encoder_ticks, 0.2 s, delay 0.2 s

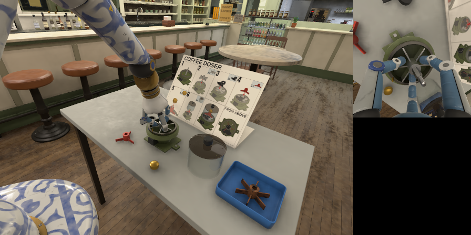R joints -23 27 0 110 -9 27 74, 533 180 899, 29 5 -95, 70 -69 18, 37, tips 0 -25 146, 24 14 147, -23 14 146. Torso joints 506. Base. Camera 220 -279 1280, 55 65 -53, 78 -62 4
1786,2354,2047,3298,1944,2352,2889,37,0,-25,146,24,14,147,-23,14,146,506,0,0,2048

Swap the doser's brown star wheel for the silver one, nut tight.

1787,2352,2047,3297,1945,2355,2888,41,0,-28,147,24,14,147,-24,14,146,506,0,0,2048
